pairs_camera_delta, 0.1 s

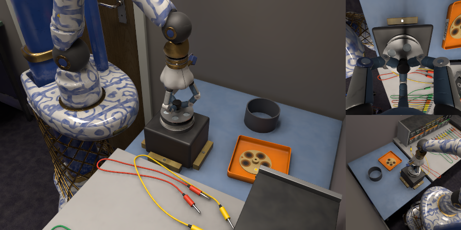R 12 -24 916, 1 76 65, 48 57 -67, 21, tips 0 -19 131, 16 9 132, -16 9 132. Base. Camera 1516, -1 -76 -65

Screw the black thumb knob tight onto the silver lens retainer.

position x=+0 y=-1 z=+0 rotation rx=+0.4 ry=+20.8 rz=+18.0 grip=-15 thumb thumb_x=+0 thumb_y=+6 thumb_z=-4 index index_x=-11 index_y=-5 index_z=-7 middle middle_x=+11 middle_y=-7 middle_z=-8 | base forward=+0 left=+0 turn_left=+0.0
